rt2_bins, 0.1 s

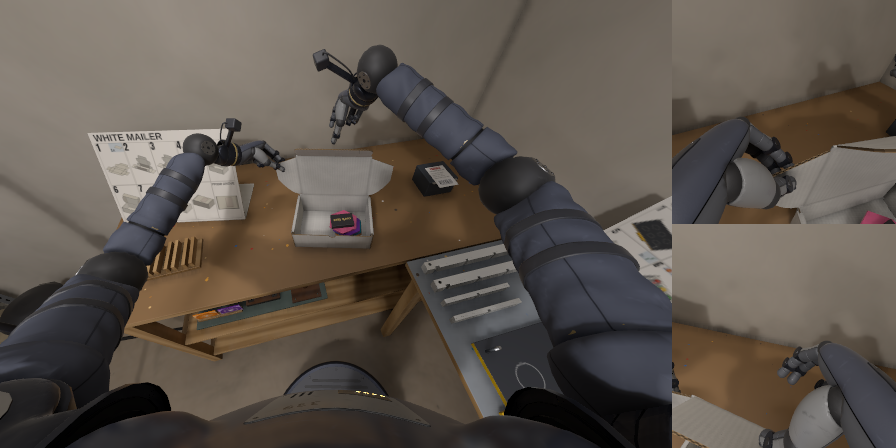R 706 10 303, 0 34 -94, 100 -1 0, 60, tips 15 9 124, 24 84 125, 6 84 125, -10 40 66, -21 39 60. L 689 174 195, 0 -71 -71, -100 0 0, 0, tips 14 -42 124, 22 -54 125, 4 -53 125, -10 -43 56, -22 -42 51. Base. Head 1 52. Camera 125 1 630, 62 1 -79, 1 -100 0

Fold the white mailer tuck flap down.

0 123 129 121 128 128 128 96 128 128 128 128 128 128 128 128 128 128 128 128 128 128 128 128 128 128 128 128 128 255 128 128 128 128 128 128 128 128 128 128 128 128 128 128 128 128 128 128 128 128
